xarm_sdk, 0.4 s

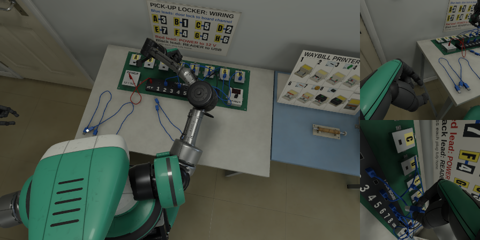R 576 -328 162, -50 -58 -64, 86 -26 -44, 1, tips 15 34 125, 17 55 126, 6 45 63, -10 42 56, -22 42 51. L 424 431 215, -19 -58 -80, -92 38 -5, 9, tips 15 -29 124, 15 -64 126, 7 -43 74, -10 -40 66, -21 -39 59. Base. Camera 12 -231 1061, 31 -6 -95, -17 -98 0
right.set_servo_cartesian([575.5, -327.8, 162.4, -145.7, 39.2, 96.3])
right.set_gripper_position(12)
right.move_thumb(14.6, 33.9, 124.7)
right.move_index(16.6, 55.4, 126.1)
right.move_middle(6.5, 45.1, 62.8)
right.move_ring(-10.3, 42.1, 56.2)
right.move_little(-21.8, 41.7, 51.0)
left.set_servo_cartesian([423.8, 431.2, 214.6, -176.1, -37.2, -114.7])
left.set_gripper_position(81)
left.move_thumb(15.5, -29.3, 124.0)
left.move_index(15.3, -63.8, 125.7)
left.move_middle(6.5, -43.1, 74.3)
left.move_ring(-9.6, -40.1, 65.7)
left.move_little(-21.4, -39.2, 59.4)
base.move(0.0, 0.0, 0.0)

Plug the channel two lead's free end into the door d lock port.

right.set_servo_cartesian([636.0, -329.0, 126.5, -180.1, 52.4, 68.6])
right.set_gripper_position(5)
right.move_thumb(18.3, 61.4, 113.6)
right.move_index(21.3, 28.2, 112.5)
right.move_middle(6.5, 45.1, 62.6)
right.move_ring(-10.5, 42.3, 56.0)
right.move_little(-21.1, 40.9, 51.7)
left.set_servo_cartesian([423.9, 431.0, 214.7, -176.1, -37.2, -114.7])
left.set_gripper_position(83)
left.move_thumb(15.5, -29.0, 124.0)
left.move_index(15.9, -64.4, 125.7)
left.move_middle(6.7, -43.3, 74.0)
left.move_ring(-9.6, -40.1, 65.8)
left.move_little(-20.7, -39.1, 59.0)
base.move(0.0, -0.1, 0.0)
